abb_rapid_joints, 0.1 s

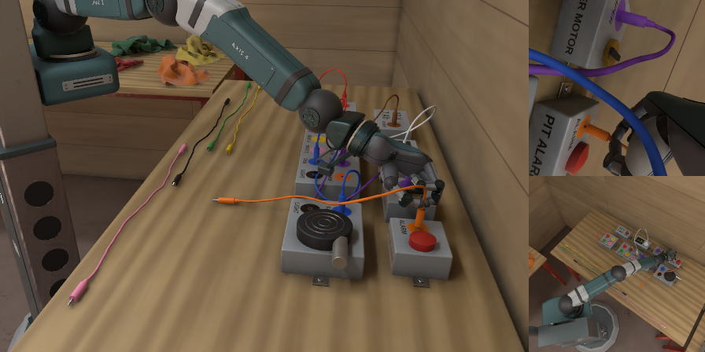R joints 71 76 46 -11 -72, 319 -826 90, -32 -83 -46, 93 -36 0, 0, tips 17 37 106, 19 51 107, 7 44 67. Torso joints 681. Base. Camera -281 -1176 481, 55 70 -46, 79 -62 0
MoveAbsJ [70.8,76.3,46.2,-10.9,-72.5], vmax, fine, tool0;
g_MoveTo 0.0;
Set_thumb [17.2,37.2,105.7];
Set_index [19.2,51.3,107.3];
Set_middle [6.8,43.6,67.0];
Set_torso [681.5];
Set_base [0.0,0.0,0.0];

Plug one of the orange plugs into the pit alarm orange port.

MoveAbsJ [70.8,77.6,45.0,-10.6,-72.5], vmax, fine, tool0;
g_MoveTo 0.4;
Set_thumb [19.5,50.8,98.0];
Set_index [22.2,39.1,99.2];
Set_middle [6.8,43.6,64.0];
